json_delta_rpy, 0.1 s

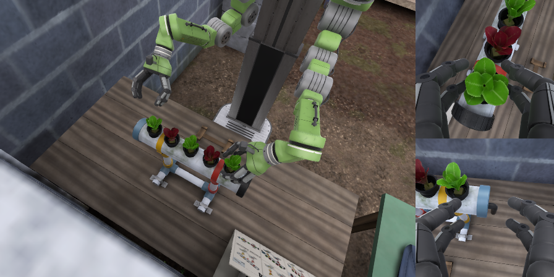R 628 -283 1138, 78 8 -62, 10 -100 0, 65, tips 19 -40 147, 18 41 147, -18 41 147, -18 -41 147. L 723 78 1137, 19 -59 -79, -95 -31 0, 45, tips 18 30 147, 18 -30 147, -18 -31 147, -18 31 147. Base. Camera 1038 100 1825, -47 -16 -87, -45 89 8

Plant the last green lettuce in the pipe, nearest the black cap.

{"left": {"position": {"x": -0.2, "y": 0.3, "z": -4.1}}}
